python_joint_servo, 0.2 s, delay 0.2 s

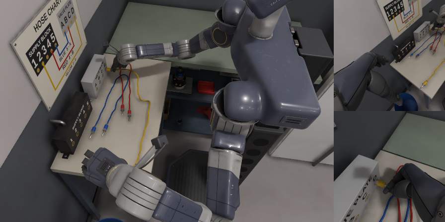R joints 38 45 -68 84 4 -93 125, 591 -265 55, 47 15 -87, 5 -99 -14, 0, tips 7 49 122, 20 34 118, 6 45 65, -10 43 58, -21 41 52. L joints 84 67 -37 100 99 -104 -8, 378 372 323, 2 -28 -96, -91 40 -14, 96, tips 15 12 123, 21 -106 124, 4 -106 125, -13 -107 122, -28 -104 102. Torso joints 631. Base. Camera 237 619 909, 4 -61 -79, -99 -13 5
right.servo_j([0.662, 0.782, -1.184, 1.464, 0.061, -1.620, 2.190])
right.gripper.move(0.000)
right.move_thumb(0.007, 0.049, 0.122)
right.move_index(0.020, 0.034, 0.118)
right.move_middle(0.006, 0.045, 0.065)
right.move_ring(-0.010, 0.043, 0.058)
right.move_little(-0.021, 0.041, 0.052)
left.servo_j([1.463, 1.176, -0.643, 1.753, 1.722, -1.811, -0.131])
left.gripper.move(0.096)
left.move_thumb(0.015, 0.012, 0.123)
left.move_index(0.021, -0.106, 0.124)
left.move_middle(0.004, -0.106, 0.125)
left.move_ring(-0.013, -0.107, 0.122)
left.move_little(-0.028, -0.104, 0.102)
torso.move(0.631)
base.move(0.000, 0.000, 0.000)

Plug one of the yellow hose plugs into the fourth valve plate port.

right.servo_j([0.674, 0.779, -1.187, 1.461, 0.057, -1.612, 2.185])
right.move_thumb(0.019, 0.079, 0.108)
right.move_index(0.024, 0.019, 0.107)
right.move_middle(0.006, 0.044, 0.064)
right.move_ring(-0.010, 0.043, 0.057)
left.servo_j([1.463, 1.176, -0.642, 1.758, 1.723, -1.810, -0.126])
base.move(0.000, 0.000, -0.002)
